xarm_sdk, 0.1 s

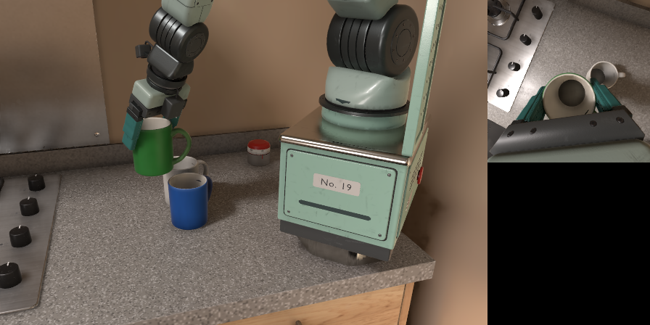R 369 134 1103, 44 -9 -89, -20 -98 0, 80. Camera -165 748 1389, 43 -81 -40, -88 -47 1
arm.set_servo_cartesian([368.6, 134.1, 1102.5, -179.8, -26.9, -11.8])
arm.set_gripper_position(722)

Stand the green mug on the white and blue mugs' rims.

arm.set_servo_cartesian([356.0, 88.1, 1112.5, -179.8, -26.9, -15.8])
arm.set_gripper_position(596)
